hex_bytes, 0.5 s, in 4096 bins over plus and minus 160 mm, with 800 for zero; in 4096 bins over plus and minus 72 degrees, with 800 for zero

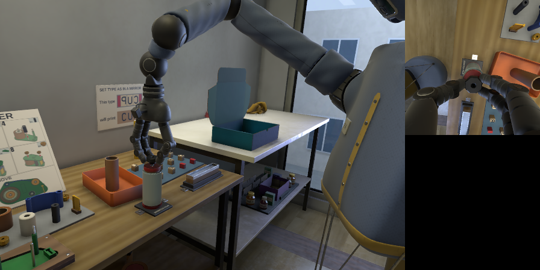R -133 273 789, 0 100 0, -85 0 52, 25, tips 0 -25 175, 15 24 178, -15 23 177. Camera 438, 1 25 97, 100 -5 0

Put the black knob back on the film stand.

7FA7FD8597FE7FD6F2EE8800800800800800800800800800
